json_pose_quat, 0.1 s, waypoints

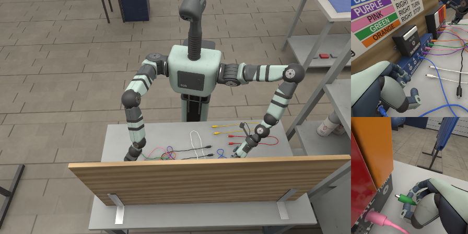R 628 -264 29, 55 25 -80, 13 -97 -21, 2, tips 13 30 90, 17 50 92, 6 38 52, -8 36 46. L 398 286 150, -10 -42 -90, -97 25 -1, 10, tips 14 -23 91, 14 -56 92, 5 -36 63, -8 -34 56. Base. Camera 995 154 1247, -57 -16 -81, -24 97 -3
{"right": {"position": [0.628, -0.264, 0.029], "rotation": [0.122, -0.947, -0.033, -0.295], "gripper": 0.002, "thumb": [0.013, 0.030, 0.090], "index": [0.017, 0.050, 0.092], "middle": [0.006, 0.038, 0.052], "ring": [-0.008, 0.036, 0.046]}, "left": {"position": [0.398, 0.286, 0.150], "rotation": [0.171, 0.596, -0.772, 0.140], "gripper": 0.010, "thumb": [0.014, -0.023, 0.091], "index": [0.014, -0.056, 0.092], "middle": [0.005, -0.036, 0.063], "ring": [-0.008, -0.034, 0.056]}, "base": [0.000, 0.000, 0.000]}

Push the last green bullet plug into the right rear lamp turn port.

{"right": {"position": [0.650, -0.260, 0.028], "rotation": [0.112, -0.946, -0.010, -0.305], "gripper": 0.000, "thumb": [0.015, 0.039, 0.086], "index": [0.017, 0.040, 0.087], "middle": [0.006, 0.038, 0.053], "ring": [-0.008, 0.036, 0.047]}, "left": {"rotation": [0.171, 0.595, -0.773, 0.141], "thumb": [0.015, -0.022, 0.091], "middle": [0.005, -0.036, 0.062], "ring": [-0.008, -0.033, 0.057]}}
